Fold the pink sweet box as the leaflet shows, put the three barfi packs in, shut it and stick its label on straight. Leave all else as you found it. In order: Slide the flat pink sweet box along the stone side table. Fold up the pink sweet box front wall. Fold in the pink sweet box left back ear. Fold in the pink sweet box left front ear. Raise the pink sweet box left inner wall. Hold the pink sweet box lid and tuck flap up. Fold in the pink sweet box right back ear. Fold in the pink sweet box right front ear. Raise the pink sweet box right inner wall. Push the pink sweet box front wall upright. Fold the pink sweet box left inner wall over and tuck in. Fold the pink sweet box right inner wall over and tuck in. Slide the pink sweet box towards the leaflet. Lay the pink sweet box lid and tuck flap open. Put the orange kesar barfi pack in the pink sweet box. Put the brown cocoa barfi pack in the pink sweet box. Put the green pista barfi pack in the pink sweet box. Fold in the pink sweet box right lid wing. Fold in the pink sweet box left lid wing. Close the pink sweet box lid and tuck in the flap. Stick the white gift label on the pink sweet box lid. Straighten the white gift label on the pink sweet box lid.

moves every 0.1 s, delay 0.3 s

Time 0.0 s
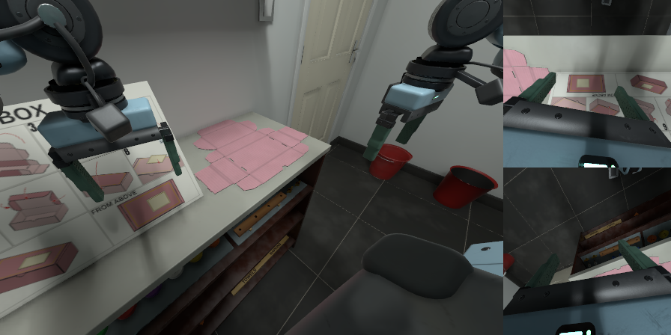C540 R572554329500600500413500450110e632511281 L453555305500600500413500450110e405512246 E470540

hold
R500498500 L500498500
R500494500e500495500 L500494500e500501502
R500488500e501490500 L501488499e500499503
R500483500e501485500 L500483500e501493502
R500479499e500481499 L500478500e502489501
R500474500501500500500e499478498 L500473500501500500500e503486501
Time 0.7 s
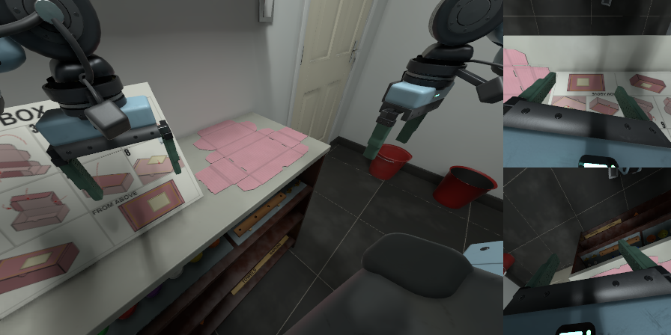C540 R572553329500600500413500450110e632511282 L453554305500600500413500450110e405515247 E470540

R500476500e500479498 L500476500e503486500
R500481500e500481499 L500481500e503485500
R500484500e500482499 L500484500e502485500
R500482500e500481499 L500481500e503484499
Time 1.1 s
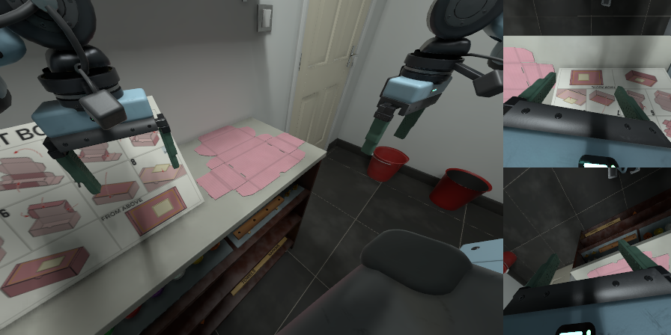C540 R571551331500600501413500450110e631511283 L452551307500600501413500450110e405517249 E470540

R500480500e500480499 L500480500e503484499
R500481500e501480498 L500481499e503483499
R500482500500500501500e501480498 L500482499500500501500e503483499
R500480500e501478498 L500480500e504482498
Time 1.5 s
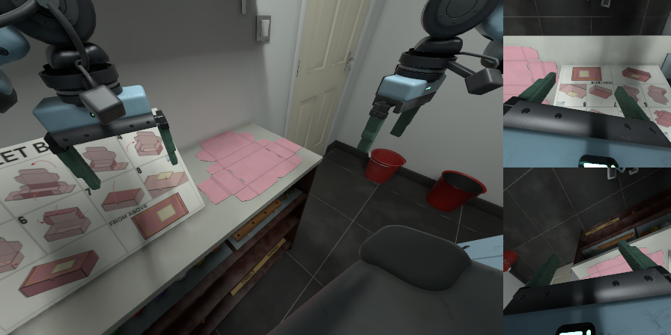C540 R570551333500600501413500450110e629510285 L450551309500600501413500450110e405518250 E470540

R500479500e500476498 L501478500e504480497
R500480499e500477498 L501480500e503480497
R500480499e500477498 L500480500501500500500e504481496
R500480500501500500500e500476497 L500480500e504480496
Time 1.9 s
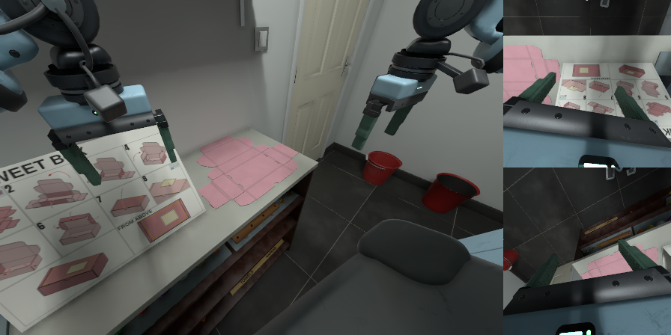C540 R568552336499600501413499450110e627510287 L449552312499600501413500450110e405520253 E470540

R500481500e500476497 L500480500e505480496
R500482500e500476498 L500482500e506481496
R500481500e500473497 L500482500e507480495
R500480500e499470497 L500481500e508479494
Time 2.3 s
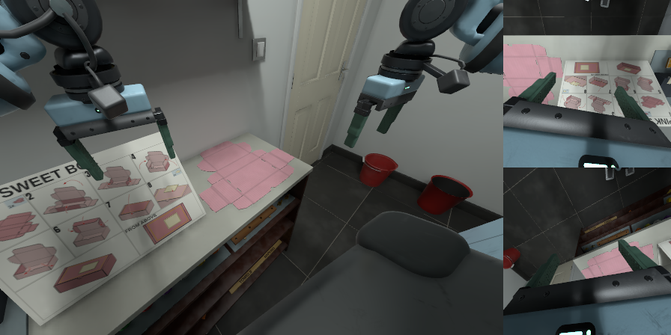C540 R566553340499600501413500450110e625510290 L446553316499600502413500450110e405521255 E470540

R500483500e498469497 L500484500e510480493
R499489501499500500500e497471498 L499490501499500499500e511484493
Re496483500 L499498502e508493496
R499502502499500499500 L499504502499500499500
